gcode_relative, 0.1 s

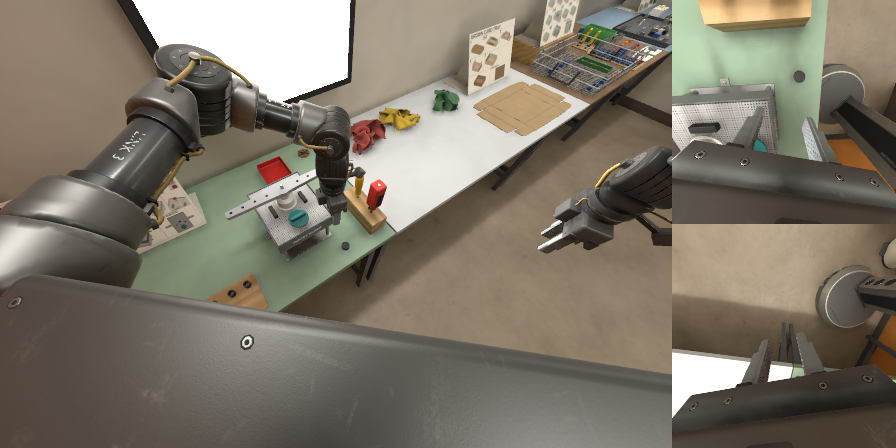R 420 -440 1136, 0 0 -100, -90 43 0, 35. L 501 75 1019, 0 0 -100, -90 -44 0, 54. Base. Camera 118 10 1597, 51 8 -86, 15 -99 0

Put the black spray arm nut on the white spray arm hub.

T2 G91 G1 X-4.1 Y-12.2 Z-19.0 A0.1 B0.0 C-2.0 S54.3
